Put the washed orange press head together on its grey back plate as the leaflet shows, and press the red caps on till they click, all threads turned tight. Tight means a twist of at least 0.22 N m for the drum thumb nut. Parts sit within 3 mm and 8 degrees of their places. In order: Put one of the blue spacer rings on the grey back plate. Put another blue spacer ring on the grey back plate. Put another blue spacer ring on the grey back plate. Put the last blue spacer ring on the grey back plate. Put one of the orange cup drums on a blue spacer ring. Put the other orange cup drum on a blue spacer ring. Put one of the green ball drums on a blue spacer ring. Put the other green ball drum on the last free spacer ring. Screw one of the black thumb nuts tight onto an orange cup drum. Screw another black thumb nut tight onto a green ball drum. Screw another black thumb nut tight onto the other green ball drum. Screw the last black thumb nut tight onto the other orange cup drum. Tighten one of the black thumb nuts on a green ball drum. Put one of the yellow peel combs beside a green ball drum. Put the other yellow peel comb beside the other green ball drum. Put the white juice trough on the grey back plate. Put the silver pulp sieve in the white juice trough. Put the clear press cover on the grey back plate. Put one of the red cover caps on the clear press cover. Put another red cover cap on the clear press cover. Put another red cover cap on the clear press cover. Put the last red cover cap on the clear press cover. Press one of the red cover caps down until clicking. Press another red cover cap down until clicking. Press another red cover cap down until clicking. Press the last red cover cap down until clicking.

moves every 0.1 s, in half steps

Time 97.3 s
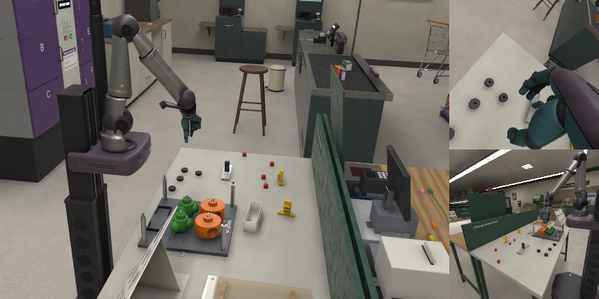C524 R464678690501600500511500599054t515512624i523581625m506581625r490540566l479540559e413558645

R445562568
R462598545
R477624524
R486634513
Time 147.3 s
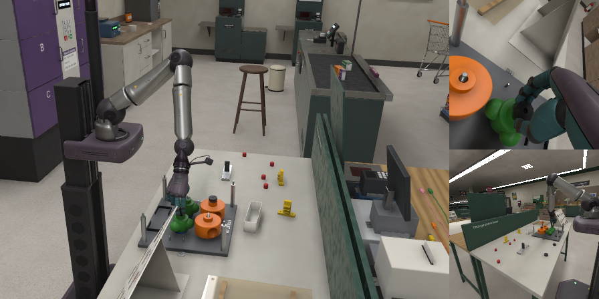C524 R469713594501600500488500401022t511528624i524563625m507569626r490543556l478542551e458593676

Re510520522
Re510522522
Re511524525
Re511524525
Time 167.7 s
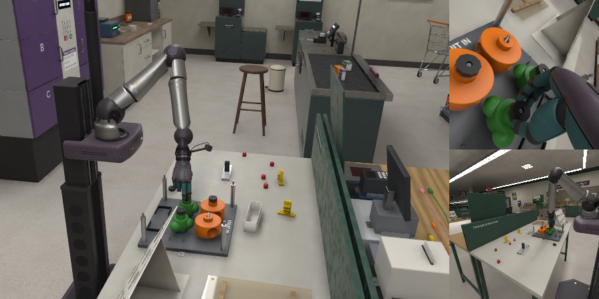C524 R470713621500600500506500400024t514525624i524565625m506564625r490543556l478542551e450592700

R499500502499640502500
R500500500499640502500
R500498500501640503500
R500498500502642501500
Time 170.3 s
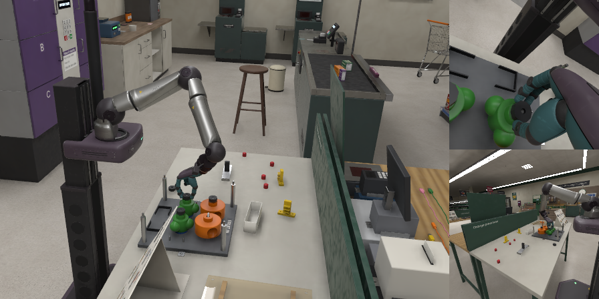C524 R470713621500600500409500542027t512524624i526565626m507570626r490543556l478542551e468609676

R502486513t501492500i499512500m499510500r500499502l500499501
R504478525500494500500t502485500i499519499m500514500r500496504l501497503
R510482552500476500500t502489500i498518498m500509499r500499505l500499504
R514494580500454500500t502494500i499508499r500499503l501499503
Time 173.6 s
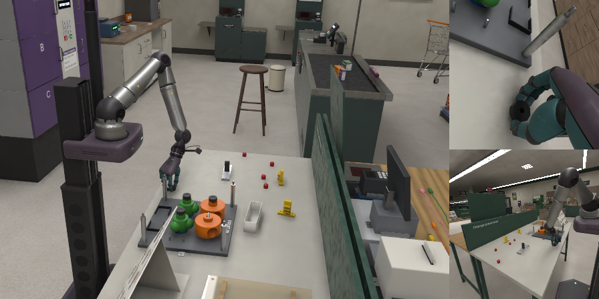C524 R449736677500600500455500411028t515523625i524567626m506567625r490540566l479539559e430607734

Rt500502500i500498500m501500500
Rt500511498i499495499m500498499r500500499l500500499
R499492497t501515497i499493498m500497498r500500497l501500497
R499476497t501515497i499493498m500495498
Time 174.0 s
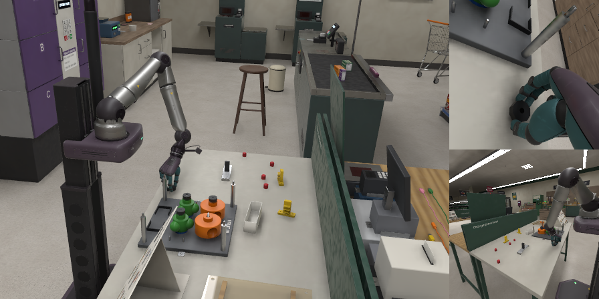C524 R449736677500600500455500411026t515525624i524566626m506566625r490540565l479539558e430607734

R499452497t502514497i499492498m500494498r500500497
R499430495500498500500t502514497i499491498r500500497l501500497
R504408484498492499500
R512392470498486499500t501515496r500500497
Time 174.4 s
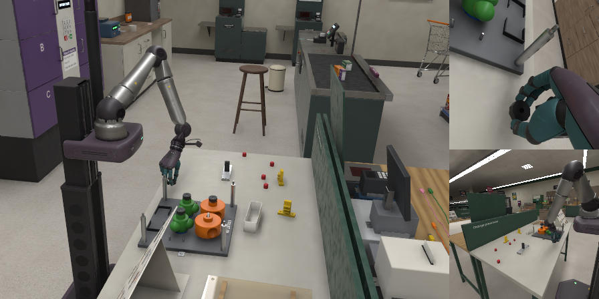C524 R449725676500600500456500410025t515525624i524566626m506566625r490540561l480539555e424598731

R525390448500482500500t502516496i498491497m499494498r500500497l500500498
R537404424500482500500t502518495i498490497m499493497
R548428401500480500500t502520494i498489496m500492497r500501498l500501498
R557456388498480499500r500501498
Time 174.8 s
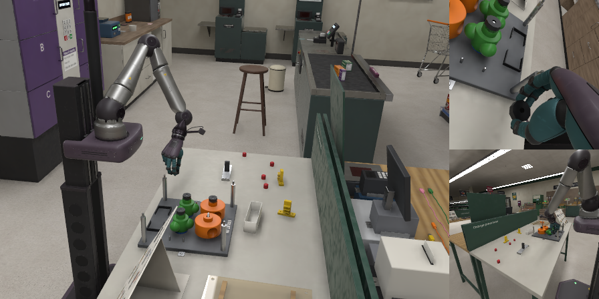C524 R455709665500600500466500406025t515526624i524566626m506565625r490540558l479539553e420586723

R562476379498480499500l500501499
R564488376498478499500r499501499l500501499
R564494373500478500500
R564496373500478500500
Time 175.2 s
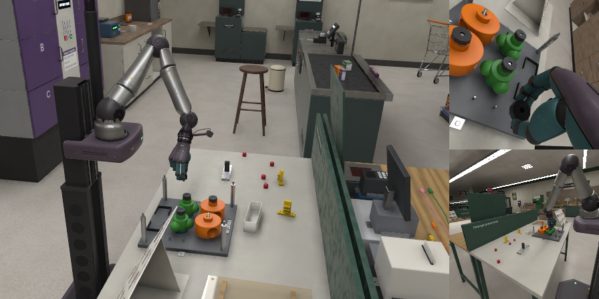C524 R466705645499600500478500402025t515526624i524566625m506565625r490541557l479541551e432586714

R564496373499480497500t502519495r500502499l500501500
R564494373499480497500
R563494375498478499500
R565494374498478499500e560506399
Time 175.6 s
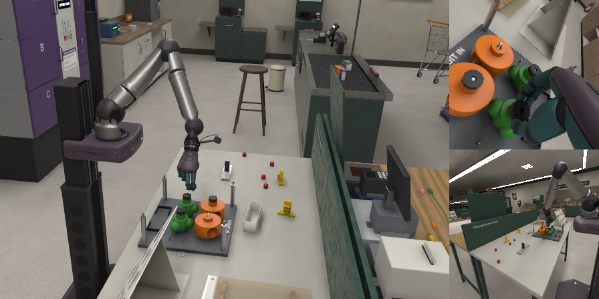C524 R475705626500600500488500401025t515526624i524566625m506565625r490543556l478541551e445587700

R563496375498478499500e554506393
R563496375501480498500e547506389
R558500383501484498500e544512396
R553504395499488497500e538518406
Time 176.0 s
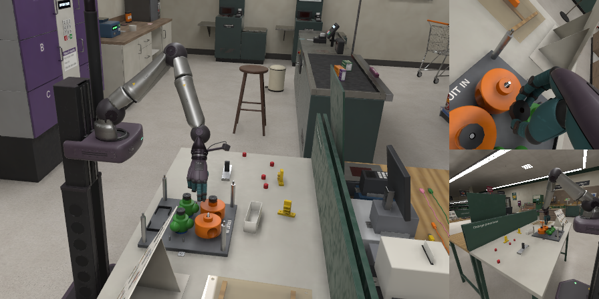C524 R488704602499600501502501400025t515526624i524566625m506565625r490543556l478541551e453588682

R540514419498492499500
R525522448
R511524472
R504516489
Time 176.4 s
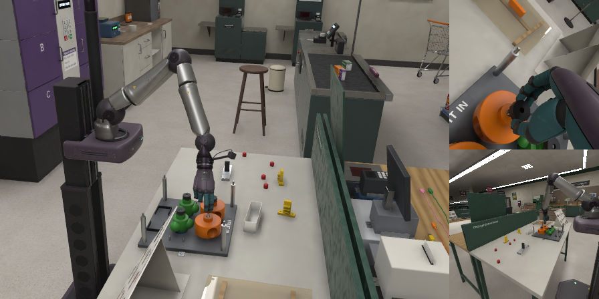C524 R493707591499600500505500400025t515526624i524566625m506565625r490543556l478541551e458592672

hold
hold
hold
R496502500502500497500
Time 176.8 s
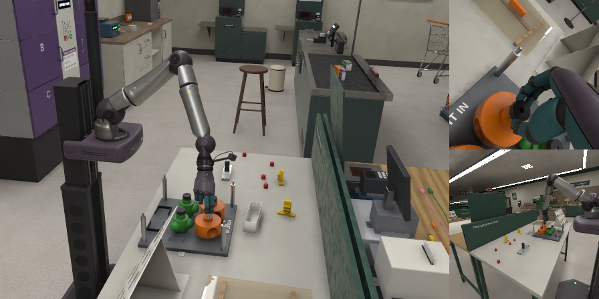C524 R493708591500600500506500400025t515526624i524566625m506565625r490543556l478541551e459593671

R496506500
R497510498502500497500
R498514499
R498516499501500498500
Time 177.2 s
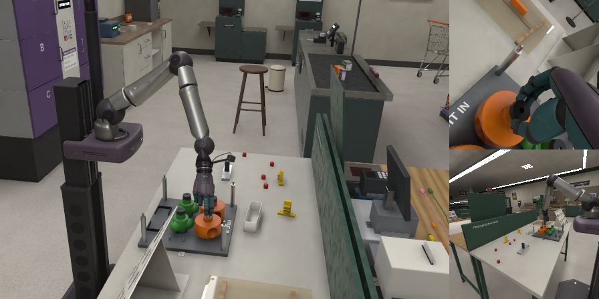C524 R493710591501600501506501400025t515526624i524566625m506565625r490543556l478541551e459593670

R497516501501506498500
R497512501501542498500
R497506501500580500500
R499502502500610500500
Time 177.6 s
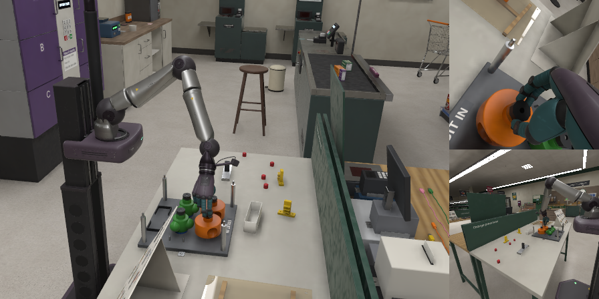C524 R493712591502600501478501402025t515525624i524565625m507565625r490543556l478541551e462598672

R497500501500622500500
R497500501500626500500
R497500501500626500500
R497500501502626501500t504520494i499490497
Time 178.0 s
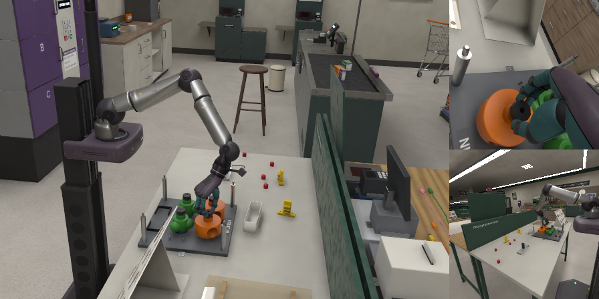C524 R493712591502600498419501442025t514525624i524565625m507565625r490543556l478541551e469610671

R497500501502626501500
R499500502502626501500
R500500500502620501500
R498500499502586501500
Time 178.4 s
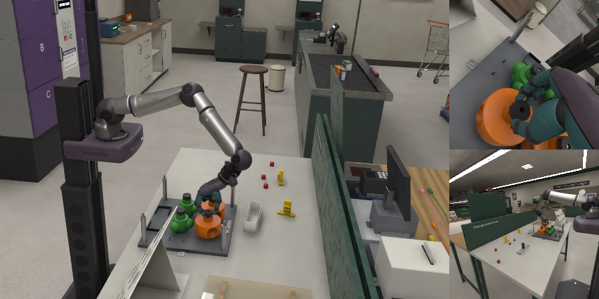C524 R493712591501600497400501502025t515526624i524566625m507565625r490543556l478541551e472620656

hold
R496500500500516500500
hold
hold
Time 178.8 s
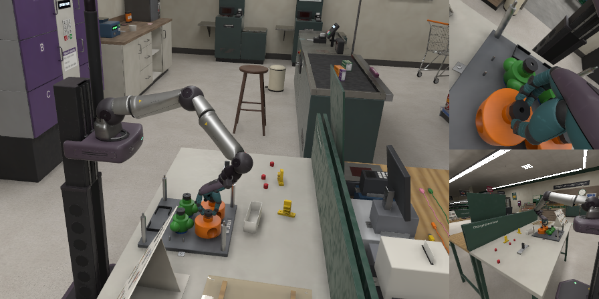C524 R493712591500600498402500522025t515526624i524566625m507565625r490543556l478541551e472622651

hold
Rt502510498i499494499m499496499
R498500499501498498500t500501500i500500501m500499500
R496500500503500499500t500498500i500502500m500502500
R491500495504496500500t500496500i500504500m501504500
R482500478504476500500t500495500i500507499m500507500r500499502l500499501
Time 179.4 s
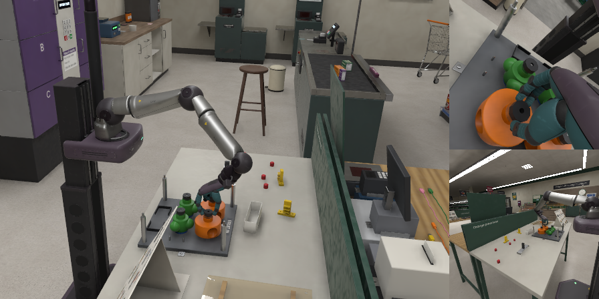C524 R493712591500600499402500521030t515522624i525568625m507567625r490543556l478541551e472622651

R473498462502450501500r500500504l500499504
R463496456500430500500i499503500r500499504l500499503
R456498463500422500500r500497504l501499505
R455498481500422500500t500501500r500498504l501499504
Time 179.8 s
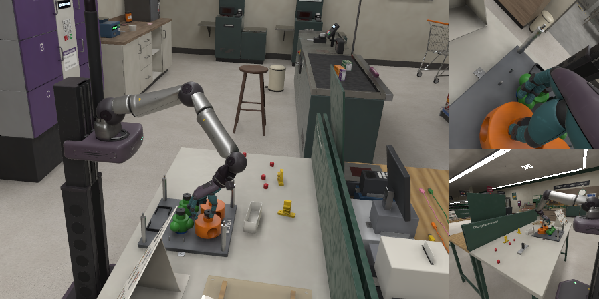C524 R488712585500600500401500488041t516517625i524573625m506573625r490541561l478540555e471618655

R457498498499422502500r500498504l501499504
R472498516499420502500t498503499r500500502l500500502
R489498531500420500500r500500502l500500502
R511500536500420500500t494500500
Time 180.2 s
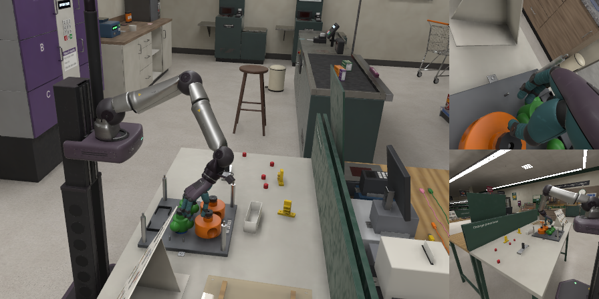C524 R482712585500600500416500445034t519524623i524573625m506573625r490540564l479539559e469609666

R531500534500420500500t494496501r500500502
R547502522498420499500t496493501e482470536
R556502511498420499500t499492501
R559500497498420499500t502492501
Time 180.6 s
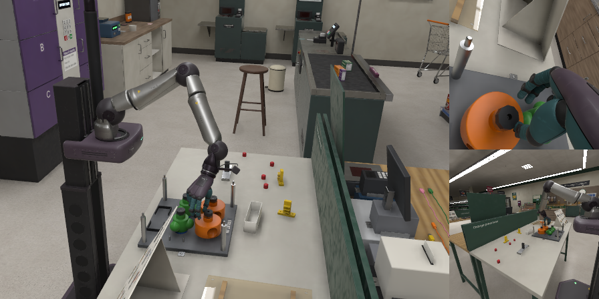C524 R487712589500600500445500416034t510524624i524573625m506573625r490540566l479539560e466604673

R557498484500420500500t504494501
R551498472501422498500t506497501
R539500460501422498500t506501500
R523500456499422497500t504502500
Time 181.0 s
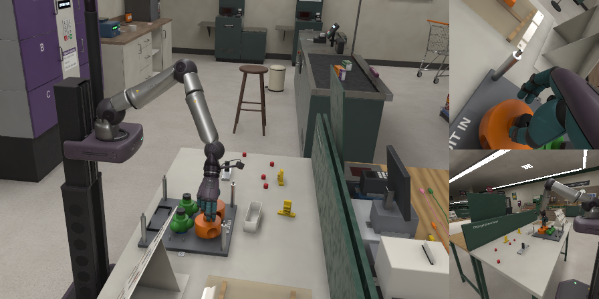C524 R498713586499600501495501400044t514514625i524573625m506573625r490540566l479539560e464599668

R507498456498422499500t503505500
R487500467500422500500t501505500
R471500481500422500500t498505500
R463500504501422498500t494504499
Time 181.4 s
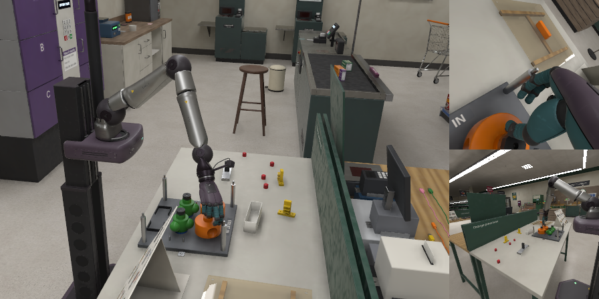C524 R499712580499600500540500408036t522522624i524573625m506573625r490540566l479539560e458592653

R464500526501422498500t492499500
R474502545501420498500t492494500e434462414
R487502555500420500500t496491501
R503502559500420500500t499490501
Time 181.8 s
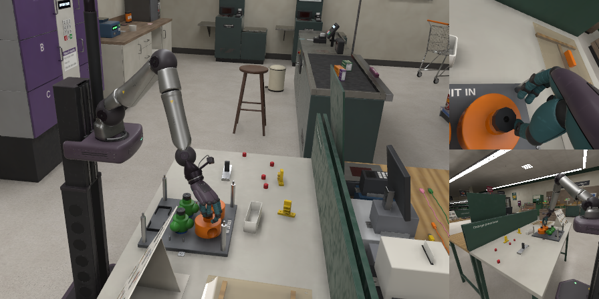C524 R494713584500600499577500436033t511525623i524573625m506573625r490540566l479539560e446585638

R516500557503422499500t502491501
R527500550503428499500t505494501
R532496537501432498500t506498501e447512416
R538496526499434497500t506502501e489518459
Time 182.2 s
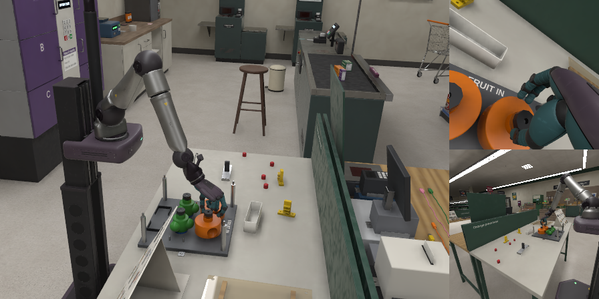C524 R497713593499600500595501470045t511513624i524573625m506573625r490540566l479539560e435585623

R542498519501430498500t505506500e524526491
R540500507500426500500t503510500
R529502489501422503500t500512499
R505502475499422502500t498510499
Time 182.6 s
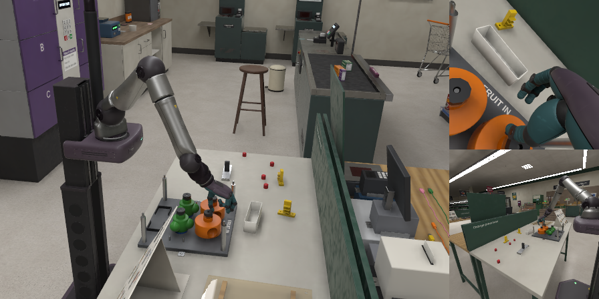C524 R505713596501600500599499517040t520518625i524573625m506573625r490540566l479539560e440590621

R481502468499420502500t496506499
R461500475500420500500t497501500
R450500483500422500500t496496500e502536464
R443502495502422501500t497492501e499530469
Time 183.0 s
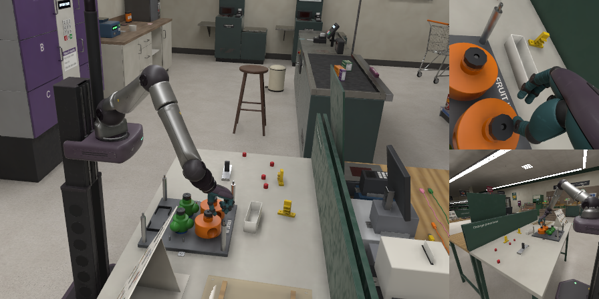C524 R503712592500600500583500555028t515529623i524573625m506573625r490540566l479539560e442596617

R439502509502422501500t500489502e500524479
R442502524502422501500t503489502e507518492
R450502538500422500500t506493501e514512503
R461500547499422502500t507497500e521510512
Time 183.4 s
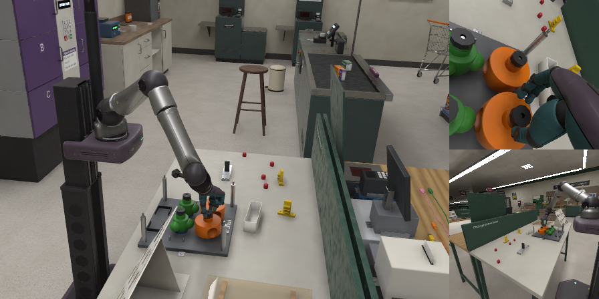C524 R493713594500600500545500589043t512515625i524573625m506573625r490540566l479539560e442599614

R476500551499422502500t506501500e534512529
R491500548499422502500t503503500e556520548
R507500541500422500500t501506500e572532567
R521498524500422500500t499505500e581548572
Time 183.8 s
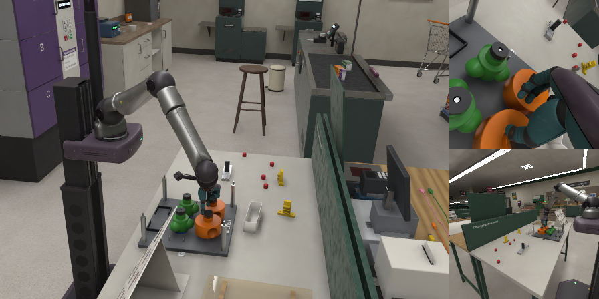C524 R490713601500600500501500600043t521515625i524573625m506573625r490540566l479539560e450601620

R530498501500420500500t495506499e579564568
R529500477500420500500e569574553
R520502461500420500500t490495500e556574543
R504502449500420500500t492489502e545568535
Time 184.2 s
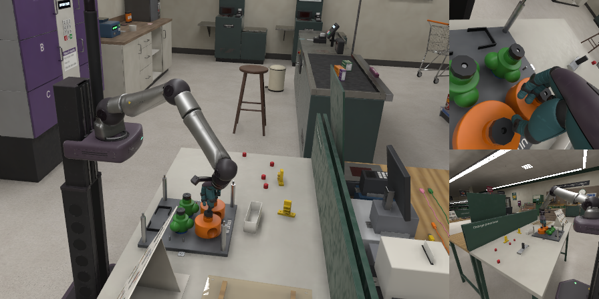C524 R494713601500600500456500590027t516531622i524573625m506573625r490540566l479539560e461612630

R489502443500420500500t496486502e540562539
R484500452500434500500t499488502e530546536
R485498470500460500500t503492501e519528527
R493498489t505496501e509514512
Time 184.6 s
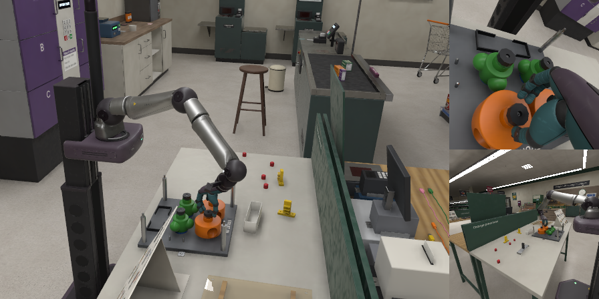C524 R492713593500600501426499568041t510516624i524573625m506573625r490540566l479539560e467620636

R497498498498496499500t504503500e504504505
Rt503505500
hold
R497498501
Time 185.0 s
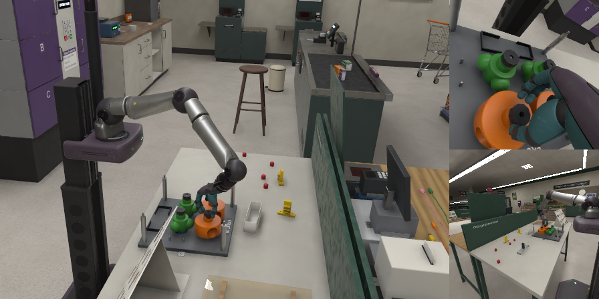C524 R492713592500600500424500565040t515518625i524573625m506573625r490540566l479539560e467620637

R487498495t501503499
R474496490t501504499
R461496492
R455498502t502506499e500484516
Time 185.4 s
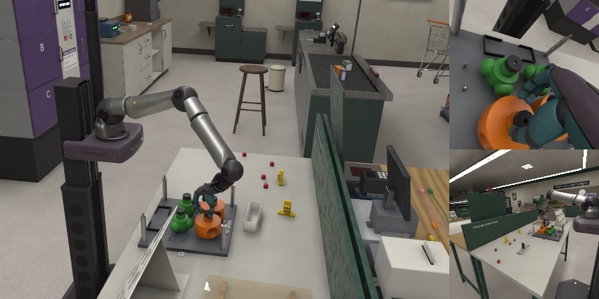C524 R488713590500600500424500565042t514516624i524573625m506573625r490540566l479539560e467618637

R455498518t502508499e506484533
R463500532e507484541
R478498543t499508500
R497500549t498506500
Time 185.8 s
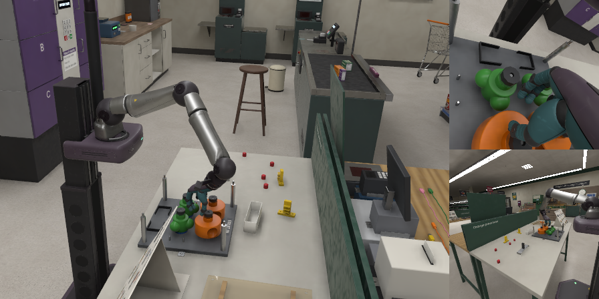C524 R483713595500600500424500565035t518523624i524573625m506573625r490540566l479539560e467615642

R518500545t497504500
R534500533t497501500
R540500514t497498500
R541500496t497496500
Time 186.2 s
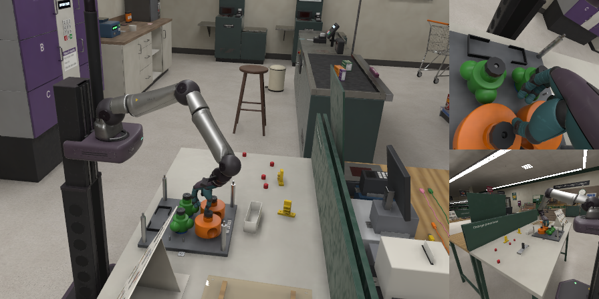C524 R488713600500600500424500565030t515528623i524573625m506573625r490540566l479539560e468615646

R535500479t499494501
R528500468t500491501
R514500460t501490501
R499502458t502491501
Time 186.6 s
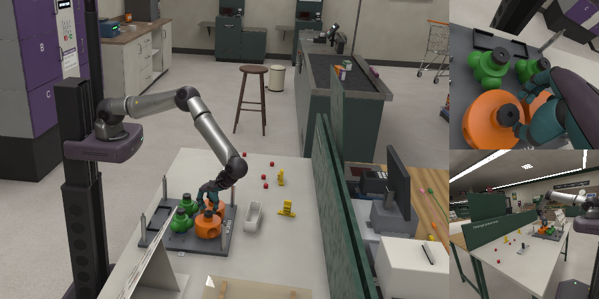C524 R493713596500600500424500565037t511521624i524573625m506573625r490540566l479539560e469620642

R481500461t504493501
R468500468t505496501
R460500482t505499500
R458498497t504502500
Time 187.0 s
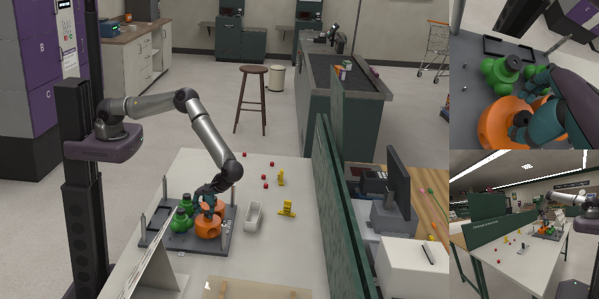C524 R488713591500600500424500565043t516515625i524573625m506573625r490540566l479539560e468620639

R458498513t501504500
R462498527t499505500
R474500541t498506499
R492498546
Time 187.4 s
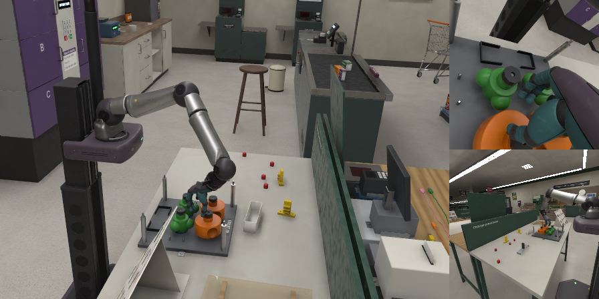C524 R483713595500600500424500565040t519518625i524573625m506573625r490540566l479539560e468616642

R513500546t496506499
R531500538t494503500
R544500520t493500500
R547500502
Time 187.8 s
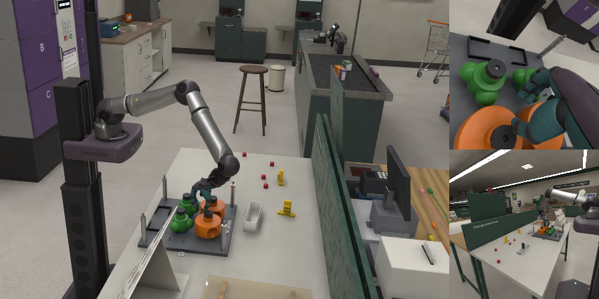C524 R486713600500600500424500565031t516527623i524573625m506573625r490540566l479539560e469615646

R542500483t496494501
R531500470t498492501
R522500453t500491501
R513500445t502491501
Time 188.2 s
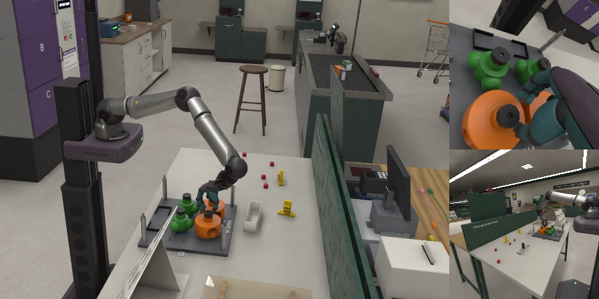C524 R493713595500600500424500565036t510522624i524573625m506573625r490540566l479539560e469620642

R506500453t504493501
Rt504497501
Rt502502500
hold
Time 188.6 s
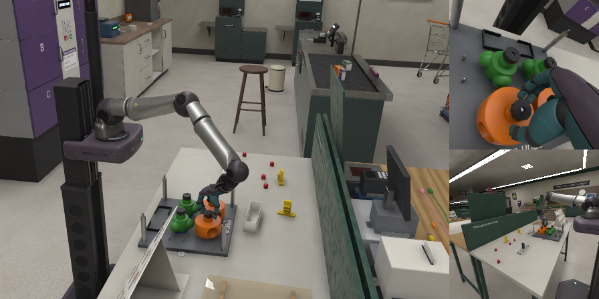C524 R494713591500600500424500565040t514518625i524573625m506573625r490540566l479539560e468624637

hold
Rt501502500
hold
R497498501
hold
R499498502
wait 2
R496498502t500505500i500495500m500496500
R496498502500498500500
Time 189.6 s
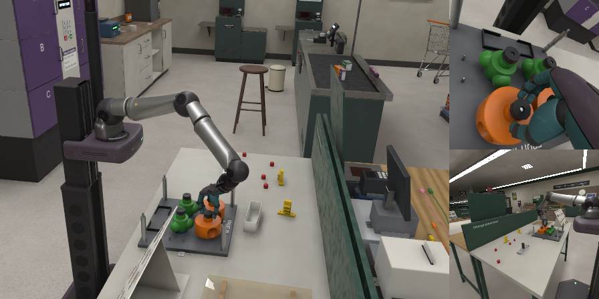C524 R494713591500600500424500565036t515521625i524572625m506572625r490540566l479539560e469624638

Rt500505500i500495500m500496501
R496498502500500500500t500505500i500495500m500496501
Rt500500499i500499500m500495500
R497498501500508500500m500494500
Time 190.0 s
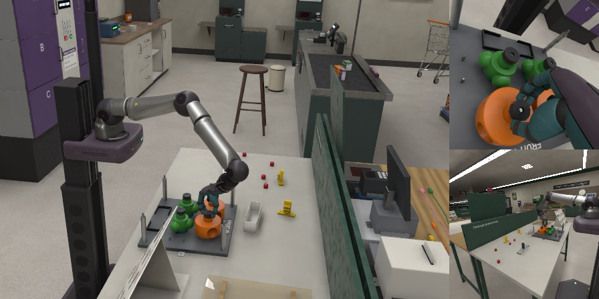C524 R493713591500600500424500565028t515524625i524568626m506567626r490540566l479539560e469623638

R497500501500546500500t500507499i500496499m500497499
R498500499500590500500t501519496i499491498m500494497r500501498l500500498e478488453
R498500499500624500500t502524494i499489497m499491496r500500497l501500497
R497498501501638498500t503525493i498489497m499490496r500500497
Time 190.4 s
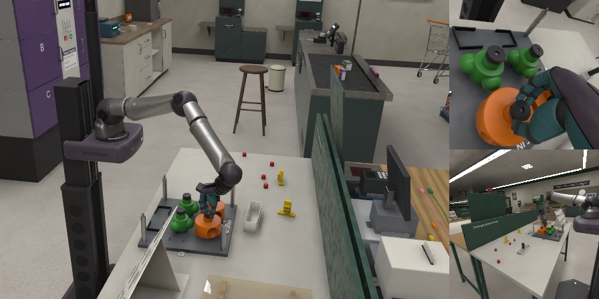C524 R493713591500600500456500590026t514526624i524566625m507567625r490540565l479539558e466621632

R497498501501640498500t504526492i498488497m499488495r500500497l501501497
R499498502501642498500t505528490i498487496m500487494r500500497
R499498502500640500500t505525492i498488497m500488495r500500497l500500498
R499498502500640500500t504523493i498489497m499489496r500500497l500500498
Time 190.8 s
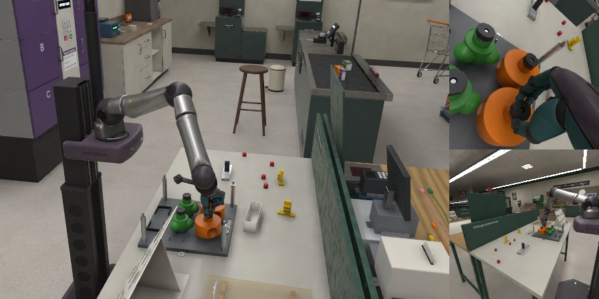C524 R493713591500600500536500593025t515526624i524566625m507566625r490540561l479540555e461611631

R498498503500640500500t504525492i498488497m499488496l500500498
R498498503500640500500t504528490i498487496m499487495r500501497l500501498
R499498502498640499500t504530489i498486495l500501498
R501498503498640499500l500501498
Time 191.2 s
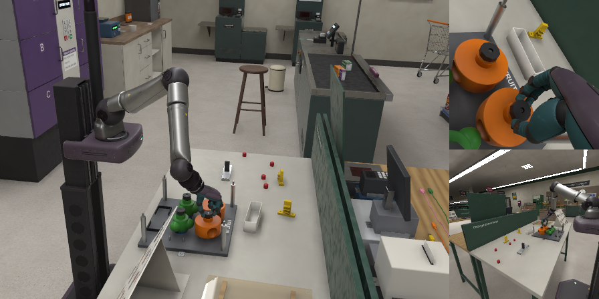C524 R493713591500600500589500546025t515526624i524566625m506566625r490541558l479541553e458600638

R501498503498640499500r499501499
R499498502498640499500
R499498502500640500500
R499498502500632500500r500501499l500501499
